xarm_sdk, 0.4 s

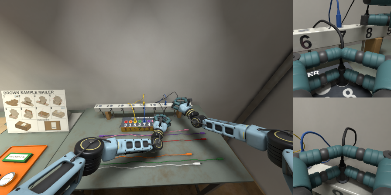R 704 -237 963, 93 37 4, 37 -93 0, 0, tips 19 -5 108, 19 6 108, -19 11 107, -19 -10 107. L 609 -137 892, 93 -37 1, -37 -93 -3, 0, tips 19 5 108, 19 -7 108, -19 -11 107, -19 10 107. Base. Camera 133 -3 1395, 81 -3 -58, -3 -100 0
right.set_servo_cartesian([703.8, -236.8, 962.8, -0.6, -87.9, -157.6])
right.set_gripper_position(0)
right.move_thumb(18.6, -4.7, 107.8)
right.move_index(18.6, 6.2, 108.2)
right.move_middle(-18.6, 10.6, 107.3)
right.move_ring(-18.6, -10.1, 107.2)
left.set_servo_cartesian([609.4, -136.8, 891.6, -79.9, -88.3, -121.9])
left.set_gripper_position(0)
left.move_thumb(18.6, 4.6, 107.8)
left.move_index(18.6, -6.9, 107.7)
left.move_middle(-18.6, -10.9, 107.1)
left.move_ring(-18.6, 9.8, 106.7)
base.move(0.0, 0.0, 0.0)

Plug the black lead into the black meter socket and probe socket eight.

right.set_servo_cartesian([702.8, -237.3, 963.1, -2.4, -87.9, -155.4])
right.set_gripper_position(120)
right.move_thumb(18.6, -17.0, 109.5)
right.move_index(18.6, 17.0, 109.0)
right.move_middle(-18.6, 16.2, 109.2)
right.move_ring(-18.6, -16.7, 109.1)
left.set_servo_cartesian([608.6, -136.3, 892.5, -81.3, -88.4, -120.5])
left.set_gripper_position(117)
left.move_thumb(18.6, 16.9, 108.9)
left.move_index(18.6, -16.6, 108.9)
left.move_middle(-18.6, -16.4, 108.9)
left.move_ring(-18.6, 16.5, 109.0)
base.move(-0.2, 0.1, 0.0)
